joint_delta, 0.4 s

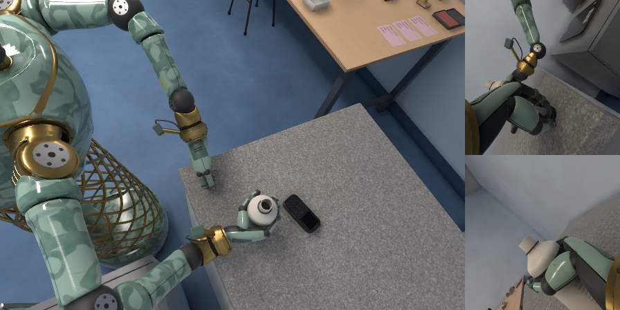R joints 55 90 77 106 -82 56 78, 422 -346 976, 76 63 17, 64 -77 0, 25, tips 15 15 103, 17 57 103, 4 49 106. L joints 101 -17 56 75 133 7 143, 338 -221 887, 18 -26 -95, 12 96 -24, 22, tips 13 -21 104, 20 -56 106, 6 -56 105. Torso joints 672. Camera 233 -466 1535, 26 39 -88, 91 -42 9

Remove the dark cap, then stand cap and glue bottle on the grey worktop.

R501501501502501497498485t503541485i500486496m501481491 L496502501499499500497506t500504500i500496500m500496501
